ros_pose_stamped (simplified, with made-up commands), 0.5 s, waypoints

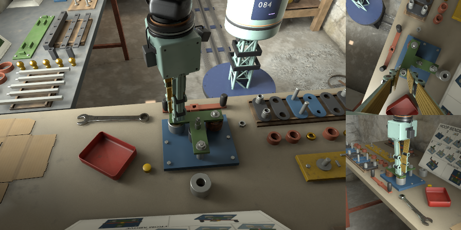R 760 -459 98, 0 0 -100, 97 26 0, 28. Camera 1179 -469 562, -65 0 -76, 6 100 -5
pose: {position: {x: 0.7598, y: -0.4590, z: 0.0978}, orientation: {x: -0.609, y: -0.793, z: -0.001, w: 0.001}}
gripper: {position: 0.0281}

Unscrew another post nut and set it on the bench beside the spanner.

pose: {position: {x: 0.7596, y: -0.4593, z: 0.0978}, orientation: {x: -0.876, y: -0.483, z: -0.001, w: 0.000}}
